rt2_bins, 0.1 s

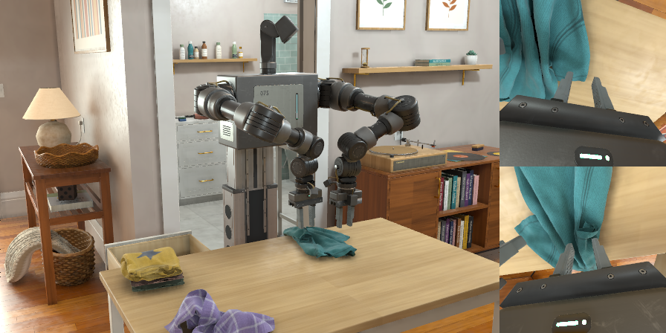R 364 -28 869, 0 5 -100, 0 -100 -5, 34. L 392 116 854, 0 -3 -100, -3 100 -3, 37. Base. Camera 1830 -1005 1445, -87 45 -21, 46 89 -1

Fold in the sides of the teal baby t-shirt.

0 128 128 123 128 128 128 176 128 128 124 128 128 128 170 128 128 128
